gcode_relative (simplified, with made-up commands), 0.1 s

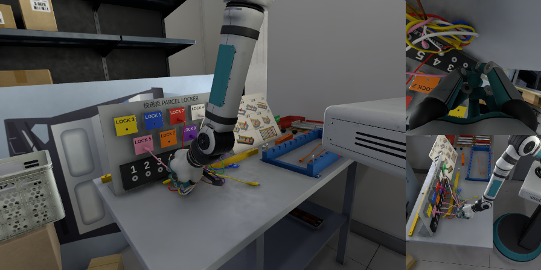R 490 457 78, 66 38 -65, -24 92 30, 25, tips 0 17 122, 5 0 143, -15 -21 75, 12 -15 97, -7 0 143. Base. Camera -130 504 386, 94 -23 -27, -26 -96 -7

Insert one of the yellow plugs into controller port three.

G91 G1 X-1.8 Y0.7 Z-0.8 A0.0 B0.0 C0.0 S31.3
